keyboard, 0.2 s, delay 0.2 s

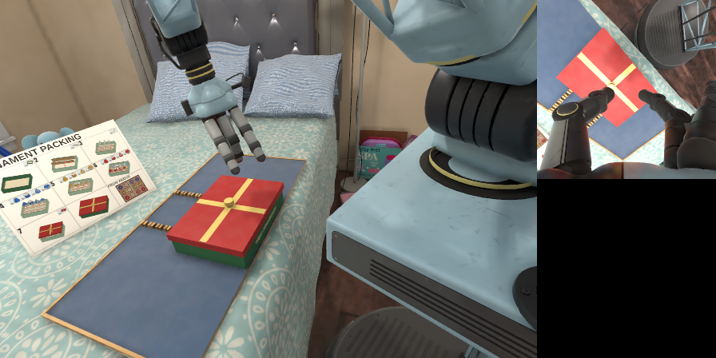R -124 301 621, 19 98 -1, 40 -9 -91, 40, tips 0 -33 176, 30 123 158, 0 31 178, -30 125 157. Base. Camera 570, -6 54 84, 99 12 0

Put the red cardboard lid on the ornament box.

esc
